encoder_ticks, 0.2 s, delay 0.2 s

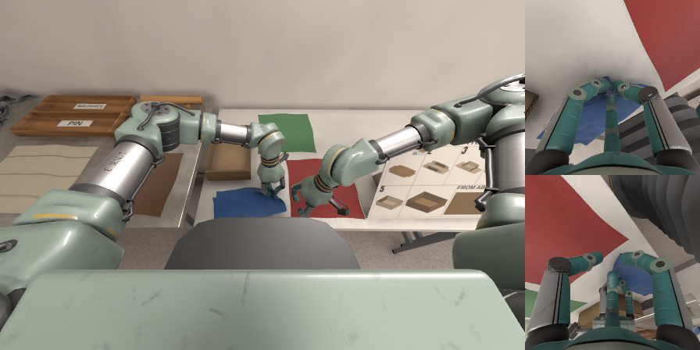R joints 96 39 -126 137 80 -64 15, 332 -133 876, 3 19 -98, -29 94 18, 29, tips 0 -24 145, 19 11 145, -19 11 145. L joints 79 8 -108 88 -110 81 -44, 409 -38 819, -22 -8 -97, -16 -98 11, 3, tips 0 9 147, 9 -6 147, -7 -6 147. Torso joints 400. Base. Head 0 57. Camera 96 -1 1421, 54 0 -84, 0 -100 0
3140,2486,611,3602,2960,1325,2218,29,0,-24,145,19,11,145,-19,11,145,2952,2135,821,3051,800,2965,1548,3,0,9,147,9,-6,147,-7,-6,147,400,0,0,2048,2047,2696

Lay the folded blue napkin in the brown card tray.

3136,2382,609,3565,2991,1290,2263,26,0,-24,146,18,11,146,-18,10,146,2909,2159,871,2919,959,3014,1317,2,0,-6,139,-9,5,135,9,5,135,400,0,0,2048,2047,2696
